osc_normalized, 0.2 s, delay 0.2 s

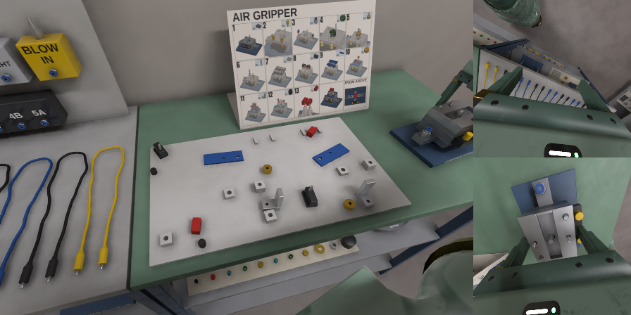R 297 -747 954, 2 0 -100, -99 14 -2, 93. L 268 411 1123, 0 0 -100, 0 100 0, 110. Base. Head -29 49. Camera 156 -38 1318, 58 -32 -75, -48 -88 0

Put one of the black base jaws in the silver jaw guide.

[0.004, 0.010, 0.109, 0.006, -0.002, -0.007, -0.69, 0.000, 0.000, 0.000, 0.000, 0.000, 0.000, -1.00, 0.000, 0.000, 0.000, 0.000, 0.000]
